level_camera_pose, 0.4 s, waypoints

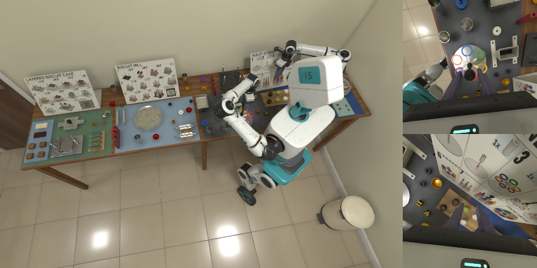R 547 1212 1093, 0 100 0, 76 0 65, 38. L 268 1191 810, 0 100 0, -12 0 99, 46. Base. Camera 2175, -1 89 45, 100 2 0
R637803523500600500576500565038 L567798453500600500488500599046 B500500500

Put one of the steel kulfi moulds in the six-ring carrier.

L567798453500600500480500598020
